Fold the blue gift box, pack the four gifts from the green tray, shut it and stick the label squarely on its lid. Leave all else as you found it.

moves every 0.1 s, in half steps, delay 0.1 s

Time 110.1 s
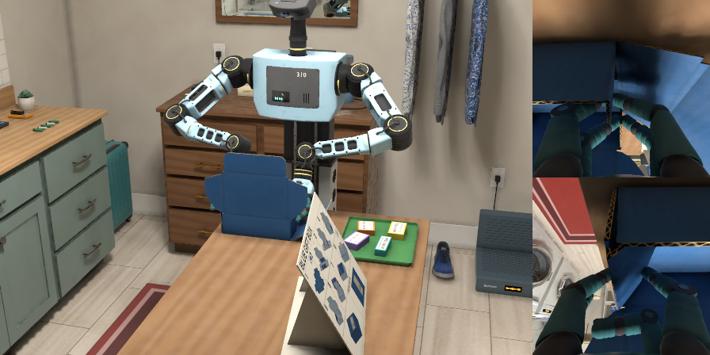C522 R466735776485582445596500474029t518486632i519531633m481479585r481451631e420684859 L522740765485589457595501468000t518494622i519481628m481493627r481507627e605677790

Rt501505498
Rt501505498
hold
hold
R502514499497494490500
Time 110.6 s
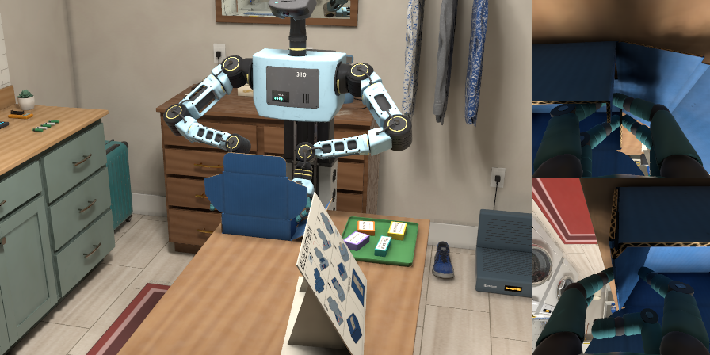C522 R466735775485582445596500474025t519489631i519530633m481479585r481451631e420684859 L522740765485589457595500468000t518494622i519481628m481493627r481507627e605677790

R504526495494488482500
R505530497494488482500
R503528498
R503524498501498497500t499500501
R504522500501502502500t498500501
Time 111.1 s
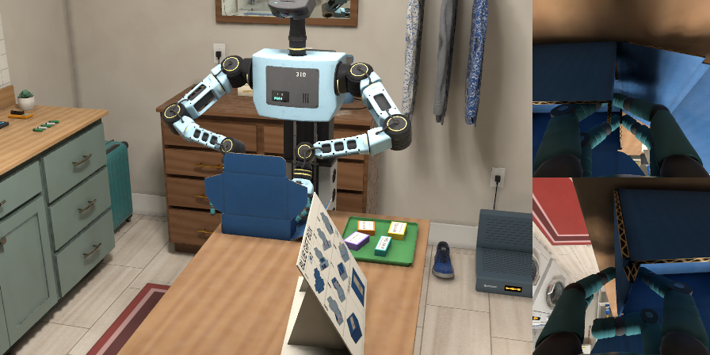C522 R466738775495581442597492479023t519487631i519527632m481479585r481451631e418684862 L522740765485589457595500468000t518494622i519481628m481493627r481507627e605677790

R504522500503504505500t498501500
R503524501501504506500t499504499m500500504
R503526501502504508500t500507497m500501508
R503528501502506508500t501509496m500503511
R503530501502506508500
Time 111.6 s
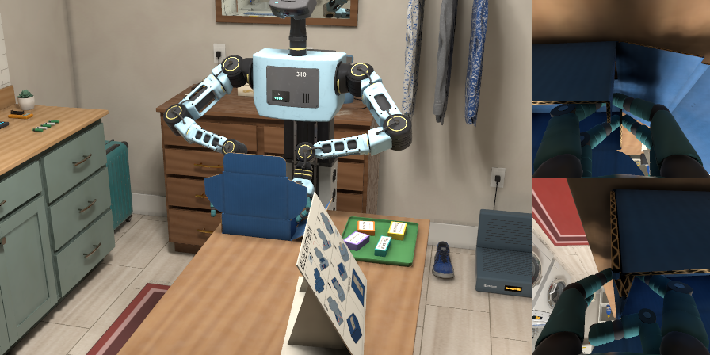C522 R467739775491582443597495477025t517485632i519526632m481478579r481451631e419685861 L522740765485589457595500468000t518494622i519481628m481493627r481507627e605677790

R504534502502506508500
R504534502501506506500t501503500m500502511
R504536502501506506500t502504500i500496500m500504513
R504538502501506506500t502505500i500494499m500505515
R502538503501506506500t502507498i500492498m500505515
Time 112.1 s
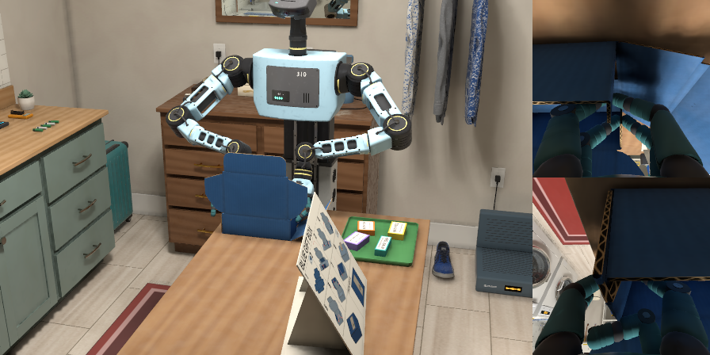C522 R467740774484582445596501473022t519485632i519523632m481478577r481451631e422686858 L522740765485589457595500468000t518494622i519481628m481493627r481507627e605677790

Rt501510496i500491497 L500508500
R502536503501502502500t500512495i500491497
R502532503
hold
Rt498504498m500502511
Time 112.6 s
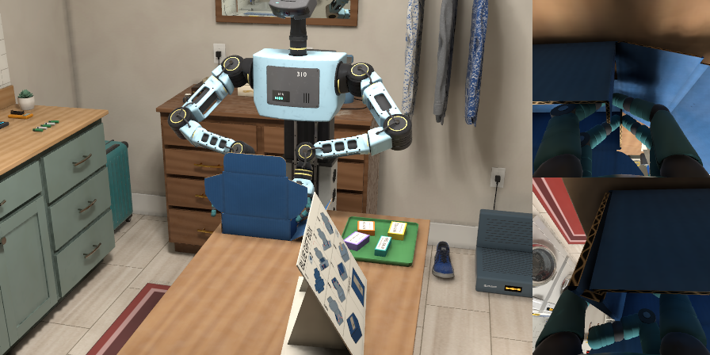C522 R467740774480582446596504472014t519486632i519516630m481478577r481451631e423687857 L522740765485589457595500468000t518494622i519481628m481493627r481507627e605677790

Rt497505498m500504514
R500526504500500496500t497507497m500505515
R499516505497496490500t498511496m500505515
R499508505495492487500t500513495
R498502504495492487500t502516494m500505515
R499498503495492487500
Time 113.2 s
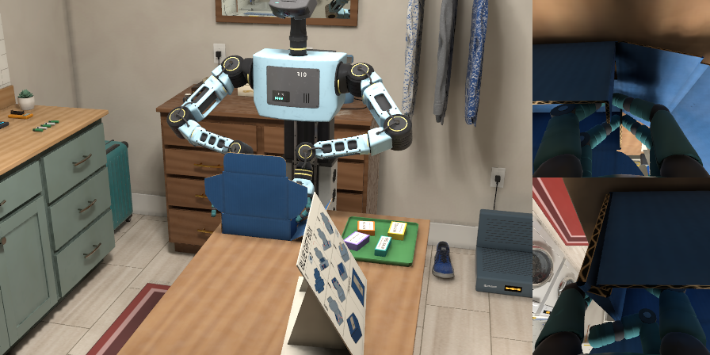C522 R467740775485582445597500474014t517485632i519515630m481480580r481451631e421686859 L522740765485589457595501468000t518494622i519481628m481493627r481507627e605677790

R501498502496494489500
R503500501497494490500t501502499m500496503
Rm500493500
R503506501t500503498i500495498
R503514501500502500500t499506497i500493497m500493497
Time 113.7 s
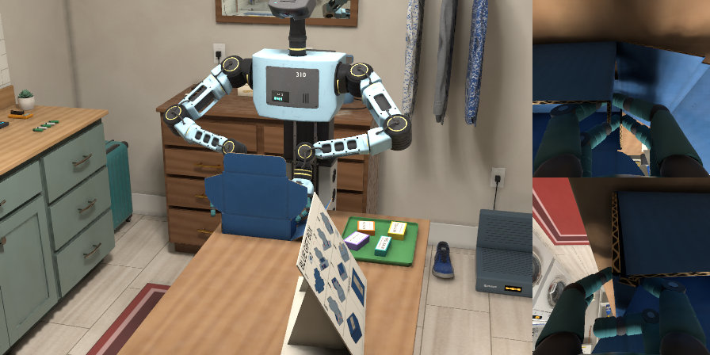C522 R467739775492582443597494478014t519485632i519515630m481478585r481451631e419685861 L522740765485589457595500468000t518494622i519481628m481493627r481507627e605677790

R503520501500504504500t499509496i500491496m500496498
R501526502501506506500t498512496m500499500
R501530502502506508500
R501532502502508508500t500506500m500507505
R501534502502506508500t501508500m500506505
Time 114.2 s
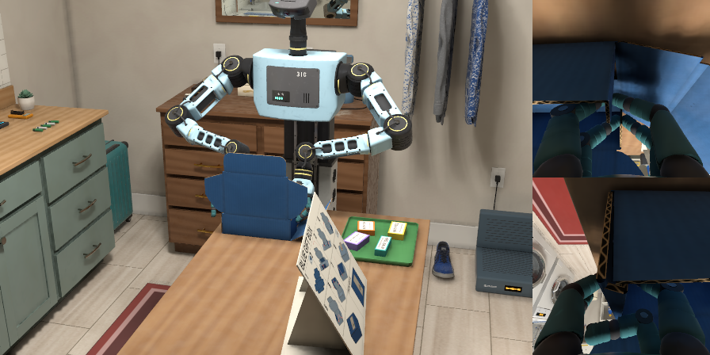C522 R467740775487582444597498475010t518485631i519511628m481475578r481451631e421686859 L522740765485589457595500468000t518494622i519481628m481493627r481507627e605677790

R501534502502506508500t502510499m500506508e512508486
R501534502502506508500t503513497m500505514
R503534501503508510500t502514495m500505515
R503534501503508510500t501514492
hold
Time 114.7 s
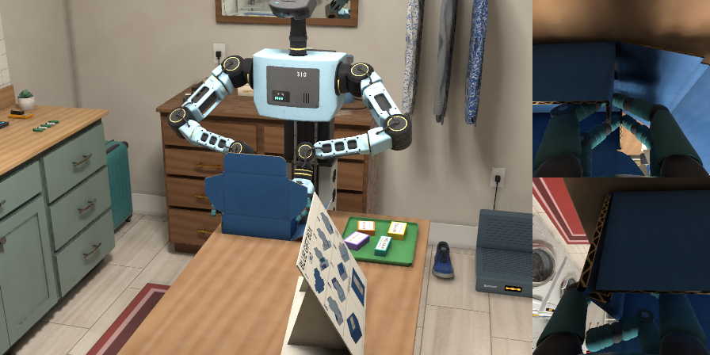C522 R467740775479581446596505471009t520487633i519512628m481477575r481451631e424687856 L522740765485589457595500468000t518494622i519481628m481493627r481507627e605677790

hold
hold
hold
R499522503498494489500
R499512503496488481500
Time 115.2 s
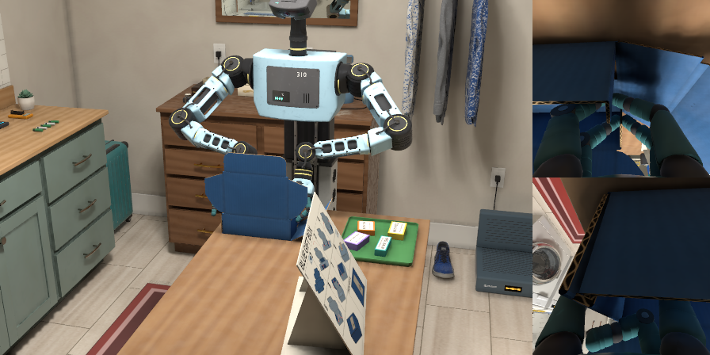C522 R467741775477581446595507469009t519486631i519512627m481477575r481451631e424687855 L522740765485589457595500468000t518494622i519481628m481493627r481507627e605677790

R498504504497488479500
R498500501497490483500t499503499m500502511
R498498501498492485500t498505499m500503512
R500498500498494489500t497507498
R499500498498496492500t497510497m500502511
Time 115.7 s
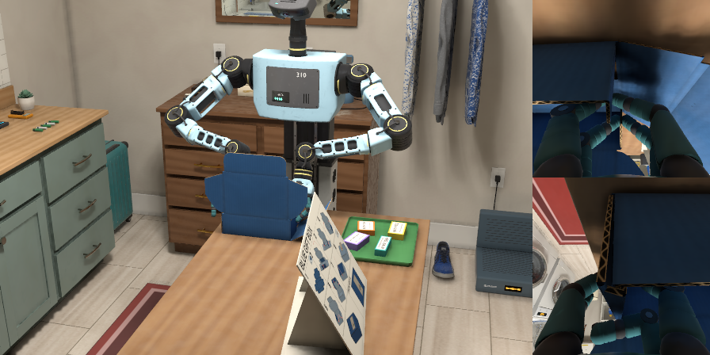C522 R467740775489582443597497476011t519484632i519511628m481480581r481451631e420685860 L522740765485589457595500468000t518494622i519481628m481493627r481507627e605677790

Rt498512495
R502510499t500514494m500500507
R502518499501502502500
R503524501503504505500
R504530500504506507500t502502499m500498498
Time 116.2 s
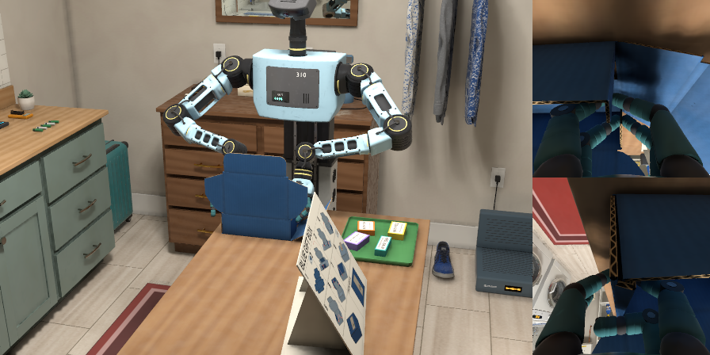C522 R467739775492581442597494478009t517486632i519511628m481481586r481451631e419685861 L522740765485589457595500468000t518494622i519481628m481493627r481507627e605677790

R503534501504506507500t504504498m500497497
R503536501504508507500t505506498m500496499
R499534503502508508500t504510497m500497505
R500534504502508508500t501514496m500500509
R499532505502508508500t498518494m500503513
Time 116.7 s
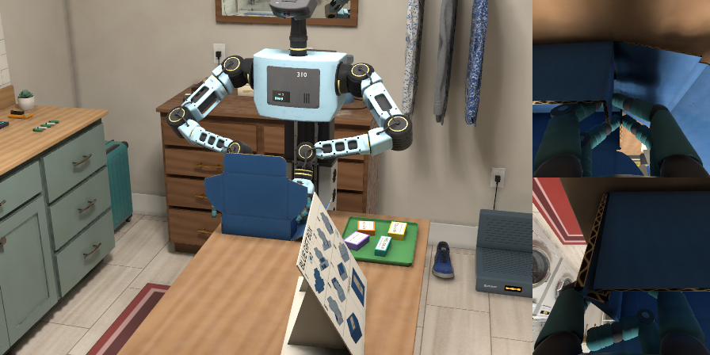C522 R467741774483582445596502473009t522483632i519509626m481477575r481451631e423687857 L523740765485589457595501468000t518494622i519481628m481493627r481507627e605677790

R499532505502508508500
R500532504501506506500
Rt497504499m500505515
Rt496506498
Rt496508496
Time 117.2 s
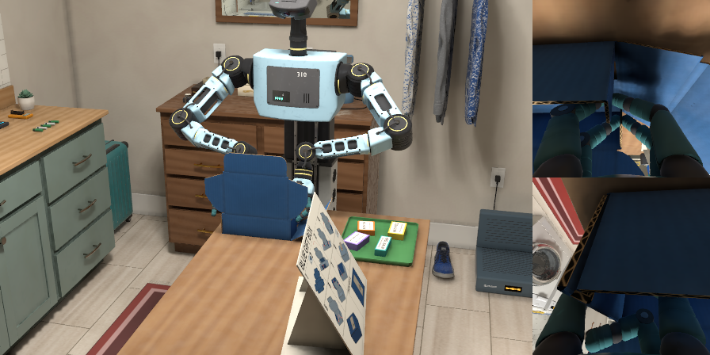C522 R467741774476582448595508470009t519485632i519510627m481477575r481451631e425687855 L522740765485589457595500468000t518494622i519481628m481493627r481507627e605677790

Rt497511495
Rt500514493
R497524502496498493500t502518492
R494514501495492484500
R494506501494488478500
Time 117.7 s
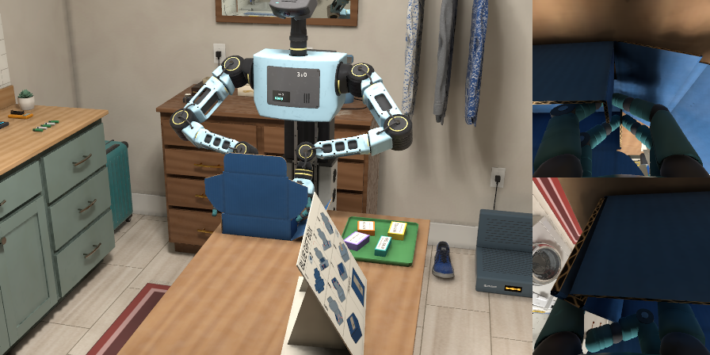C522 R468741775477582447595507470009t517484632i519509627m481477576r481451631e424687856 L523740765485589457595501468000t518494622i519481628m481493627r481507627e605677790

R494500501494488478500
R494498501494490482500t502507499m500502511
R495498499496492486500t502509498
R497500499497494488500t502512497m500499507
Rt500514495m500498505
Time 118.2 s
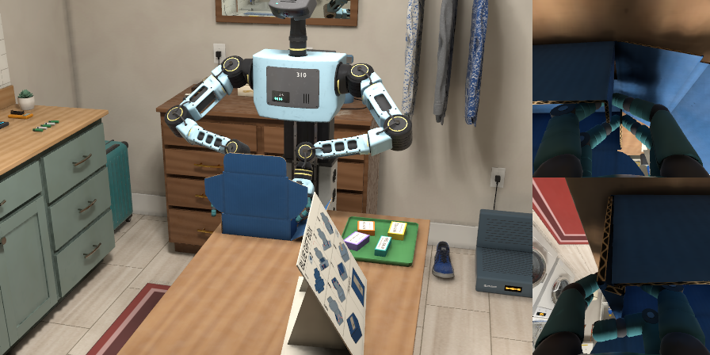C522 R467739775489582443597497477009t519485632i519510627m481481583r481451631e420685860 L522740765485589457595500468000t518494622i519481628m481493627r481507627e605677790

R500506500t499516494m500497504
R503514501500502500500t497517492m500496503
R503520501502504503500
R504526500503506505500
R504530500504506507500t499502498m500502501
